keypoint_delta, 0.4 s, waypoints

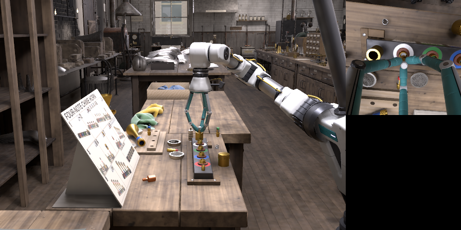R 103 372 1433, 0 100 0, -43 0 -90, 8, tips 0 -9 199, 10 6 199, -9 6 199. Base. Camera 471, 0 22 98, 100 1 0

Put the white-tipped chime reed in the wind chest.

R500505504498501487504500501t500510496i487492494m513493494 B500500500
